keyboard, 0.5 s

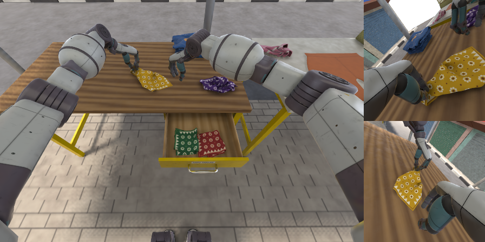R -23 530 670, 0 100 0, -67 0 75, 32, tips 21 32 153, 30 84 155, 6 84 155. L -303 559 788, 0 100 1, -70 0 -71, 0, tips 20 -50 154, 30 -66 155, 6 -66 155. Base. Head 0 56. Camera 1405, 0 83 56, 100 0 0

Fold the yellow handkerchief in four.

R> a28 f7 w6 e7 L> a3 r5 z21 thumb 1 8 1 index 0 -8 0 middle -1 -8 1
